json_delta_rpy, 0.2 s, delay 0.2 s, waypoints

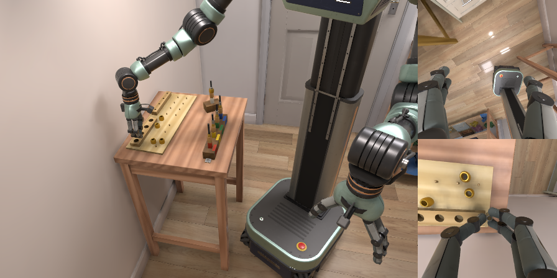R 510 -487 89, 5 4 -100, 82 56 6, 1, tips 0 -10 145, 12 10 146, -12 7 147. L 524 334 253, 0 0 -100, 0 -100 0, 126, tips 0 75 145, 12 -74 147, -12 -74 147. Base. Camera 972 410 850, -52 -56 -65, -69 72 -6

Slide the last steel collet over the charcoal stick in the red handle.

{"right": {"position": {"x": -1.0, "y": 1.2, "z": 1.8}, "rotation": {"roll": -0.2, "pitch": 0.3, "yaw": -0.6}, "grip": 0.00, "thumb": {"thumb_x": 0.0, "thumb_y": 0.8, "thumb_z": -0.6}, "index": {"index_x": 0.0, "index_y": -1.3, "index_z": -0.6}, "middle": {"middle_x": 0.0, "middle_y": -2.0, "middle_z": -0.5}}, "left": {"position": {"x": 0.0, "y": -0.2, "z": -0.3}}, "base": {"forward": 0.0, "left": 0.1, "turn_left": -0.1}}
